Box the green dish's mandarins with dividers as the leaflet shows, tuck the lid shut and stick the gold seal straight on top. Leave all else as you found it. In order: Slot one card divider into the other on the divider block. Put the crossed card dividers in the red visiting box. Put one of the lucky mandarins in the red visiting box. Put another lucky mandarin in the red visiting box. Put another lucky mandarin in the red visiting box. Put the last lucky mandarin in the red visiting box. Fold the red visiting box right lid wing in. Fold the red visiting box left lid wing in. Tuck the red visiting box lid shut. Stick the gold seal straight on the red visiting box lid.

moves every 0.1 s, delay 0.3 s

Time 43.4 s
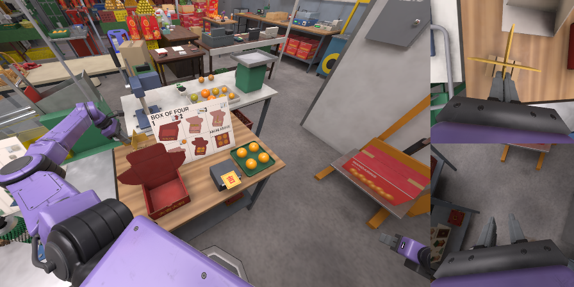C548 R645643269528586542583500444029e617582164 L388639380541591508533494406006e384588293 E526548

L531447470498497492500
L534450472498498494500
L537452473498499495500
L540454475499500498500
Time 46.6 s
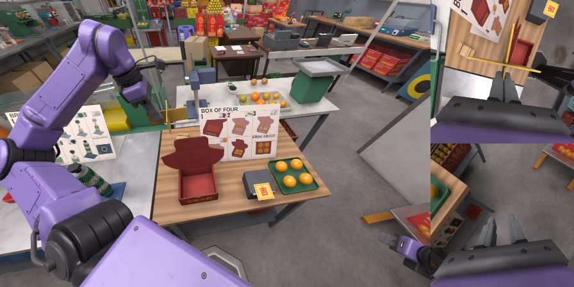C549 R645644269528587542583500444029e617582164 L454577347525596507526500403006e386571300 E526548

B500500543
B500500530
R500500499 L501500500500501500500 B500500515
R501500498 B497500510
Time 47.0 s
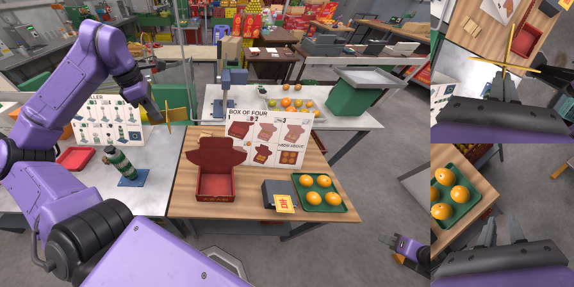C549 R645644269528587541583500444029e617582165 L454577347525597507527500404006e386571300 E526548

L502499501 B489500519
R500499499 L500499499 B479499538
B471499554
R496497499 B466498562
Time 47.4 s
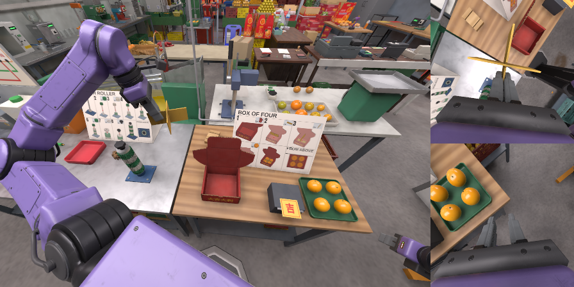C549 R645644268528587541583500444029e616582163 L454577347524597506526500403006e386571299 E526548

L497499498 B465498563
B468498558
B475499544
L503500501 B485500526
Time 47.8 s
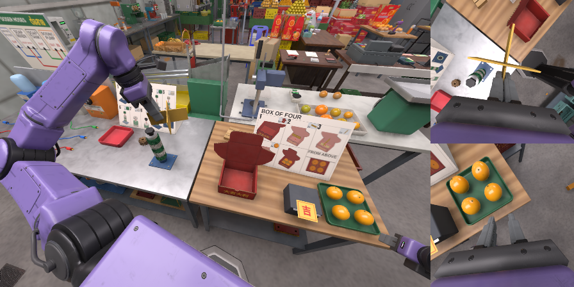C548 R645643269528586542583500444029e617582163 L454577347525597507526500403006e390571305 E526548

R502501500
L504501503
hold
hold
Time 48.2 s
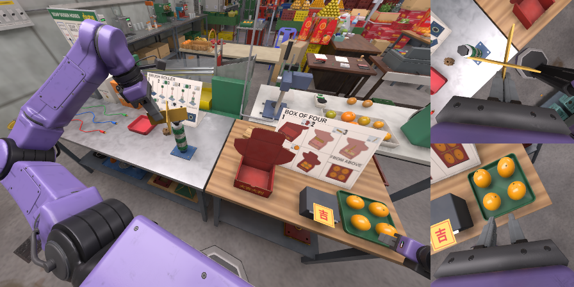C548 R645643269528586542583500444029e617582165 L454577348525597507526501403006e387571301 E526548

hold
hold
R500500500
hold
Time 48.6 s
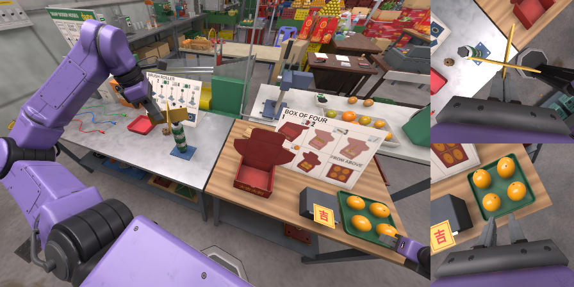C548 R645644269528586542583500444029e617582164 L454577347525597507526500403006e386570300 E526548

hold
hold
hold
E494500
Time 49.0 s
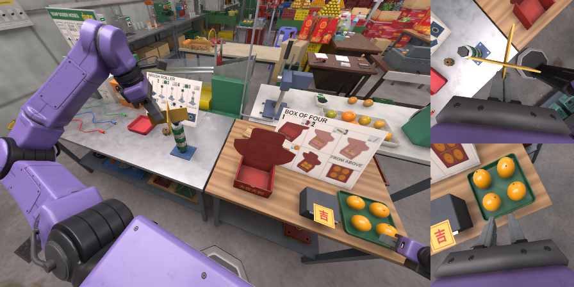C549 R645644269528587542583500444029e617582164 L454577347525597507526500403006e386571300 E526548

E475499
E444498
E409497
E379496
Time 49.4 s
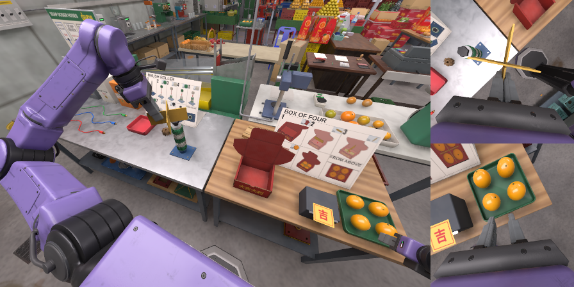C548 R644644272527586542584500446029e618582167 L451577346525597507528500404006e385571297 E525548

E359496
E351496
E356496
E374496
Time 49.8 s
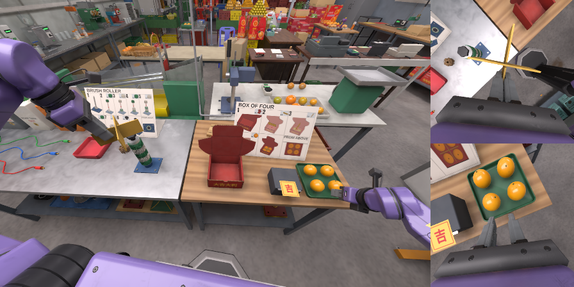C548 R612644329507586550599500487029e634582223 L407577314519597517566500425006e367571241 E500547

E403497
E440498
hold
hold
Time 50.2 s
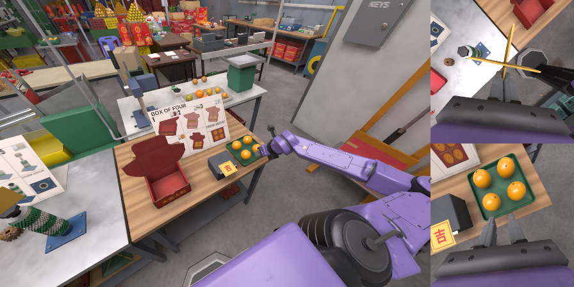C547 R543644373479586546591500541029e618582294 L377578251507597525596500472006e382571169 E468546

hold
hold
hold
hold
